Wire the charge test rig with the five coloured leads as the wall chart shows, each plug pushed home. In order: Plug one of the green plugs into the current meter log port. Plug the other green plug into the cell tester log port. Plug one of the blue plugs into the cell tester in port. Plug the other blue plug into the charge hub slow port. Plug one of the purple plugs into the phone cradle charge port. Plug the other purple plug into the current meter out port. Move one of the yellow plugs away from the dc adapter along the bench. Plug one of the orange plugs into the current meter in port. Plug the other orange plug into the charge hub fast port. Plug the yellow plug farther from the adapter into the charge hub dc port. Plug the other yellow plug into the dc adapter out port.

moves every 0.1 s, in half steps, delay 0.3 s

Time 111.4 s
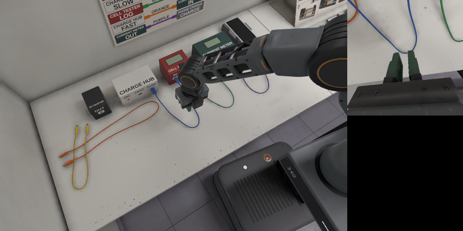C566 R507674335501600500588499547015e566571305

R439500413
R438500414499502503500
R442500418
R455500436
R469500455
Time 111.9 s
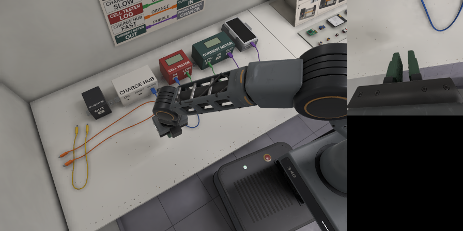C566 R491674310501600500589499546015e558575294

R485498479
hold
hold
R500500500
B501500500
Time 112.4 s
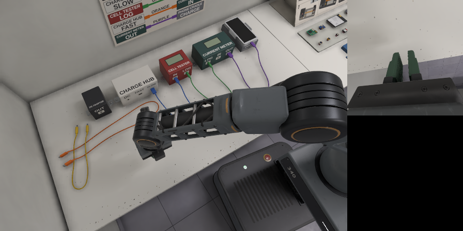C566 R480673294500600500589500545015e553581286

B506500497
B516500492
B527500485
B537499479
R498500501 B546499473
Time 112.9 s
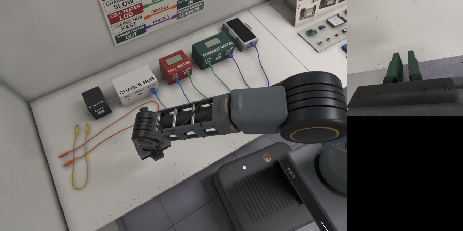C566 R479673294500600500590500545015e552581286

B553498471
R498502501 B558498469
B562498467
B564498466
B565498465
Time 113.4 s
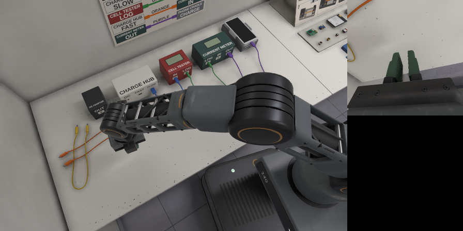C566 R457673301500600500593500536015e532581286

B563498466
B559498469
B552498472
B545499476
B537499481
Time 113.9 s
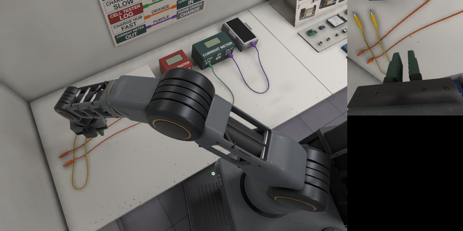C566 R428673313500600500597500523015e499581288

R501498499 B527499486
R501498499 B515500492
R501498499500500500500
hold
hold
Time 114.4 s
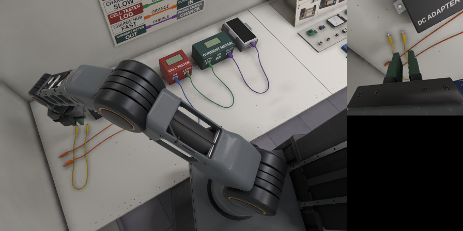C566 R411674322500600500599500515015e478581292

hold
hold
R503522497 B500500500
R503546494
R501568490500498500500
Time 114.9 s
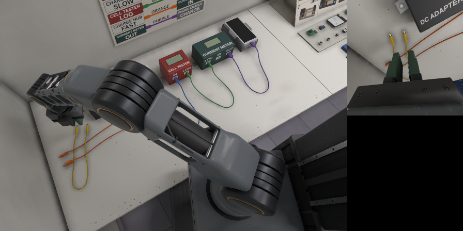C566 R411673322500600500599500515015e477581292

R501578490
R504566493
R503544497
R501532499
R500526500
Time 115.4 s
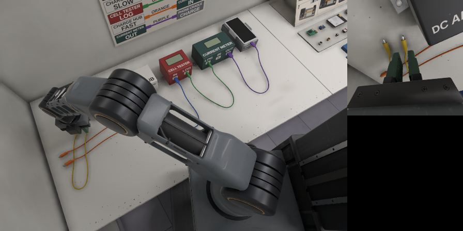C566 R411689320500600500599500516015e473588292

R500514500
hold
hold
R500500500500500500485
hold
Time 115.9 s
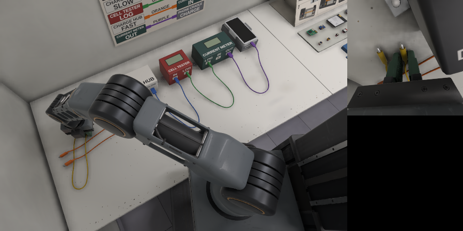C566 R411696319500600500599500516015e471593293

hold
hold
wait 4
R500480500
R503458500
R511434497500506500500
